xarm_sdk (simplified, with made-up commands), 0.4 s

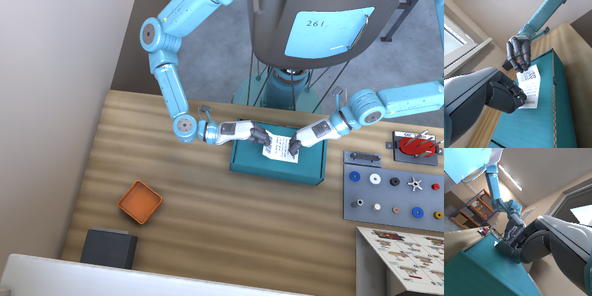R 395 -187 109, 19 76 -62, 13 61 78, 0, tips 15 37 123, 21 51 124, 4 51 124. L 420 -99 91, 9 -25 -96, -33 91 -27, 0, tips 15 -45 122, 23 -50 125, 4 -49 124. Base. Camera 713 -330 969, -33 3 -94, 8 100 0
right.set_servo_cartesian([395.4, -186.6, 109.4, 128.3, 0.9, 166.9])
right.set_gripper_position(0)
right.move_thumb(14.9, 37.4, 123.4)
right.move_index(20.7, 51.0, 124.5)
right.move_middle(4.2, 51.3, 124.4)
left.set_servo_cartesian([419.8, -98.8, 91.1, -164.4, -0.1, -160.1])
left.set_gripper_position(0)
left.move_thumb(14.6, -44.8, 121.7)
left.move_index(23.0, -50.3, 125.3)
left.move_middle(4.3, -48.5, 124.0)
base.move(0.0, 0.0, 0.0)

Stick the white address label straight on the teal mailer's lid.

right.set_servo_cartesian([391.6, -207.8, 116.9, 128.4, 0.8, 166.9])
right.set_gripper_position(148)
right.move_thumb(15.8, 28.7, 123.6)
right.move_index(20.8, 62.1, 125.0)
right.move_middle(4.2, 62.4, 124.9)
left.set_servo_cartesian([420.1, -98.2, 83.2, -164.8, -0.2, -160.0])
left.move_thumb(16.7, -58.5, 116.0)
left.move_index(20.1, -38.0, 120.0)
left.move_middle(4.4, -44.1, 122.1)
base.move(-0.2, 0.0, 0.0)
